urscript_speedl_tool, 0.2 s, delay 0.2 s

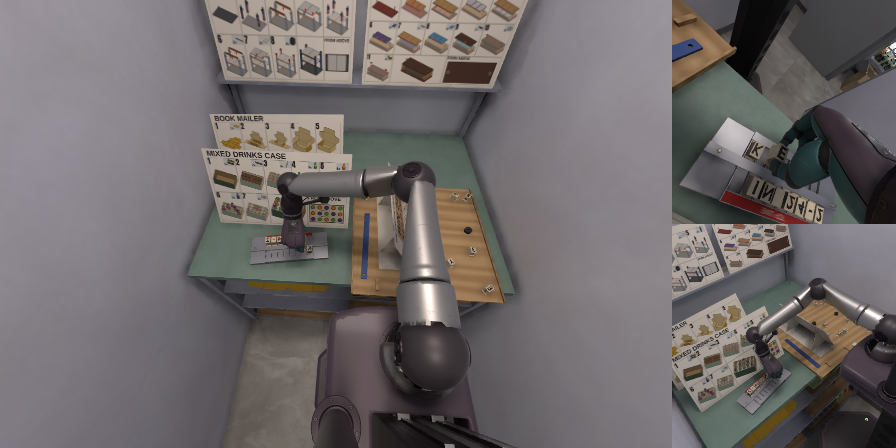R -120 763 400, -2 99 14, 4 15 -99, 10, tips 17 29 124, 15 62 125, 7 45 62, -10 43 56, -22 42 51. Base. Head 3 57. Camera 842, 0 84 54, 100 0 0

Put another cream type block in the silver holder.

speedl(in_tool([0.002, 0.008, 0.079, -0.06, -0.01, -0.40]), a=5)
rq_move(255)
set_thumb([0.000, 0.000, 0.000])
set_index([0.000, 0.000, 0.000])
set_middle([0.000, 0.000, 0.000])
set_ring([0.000, 0.000, 0.000])
set_little([0.000, 0.000, 0.000])
set_base([0.000, 0.000, 0.00])
set_head([0.00, 0.00])
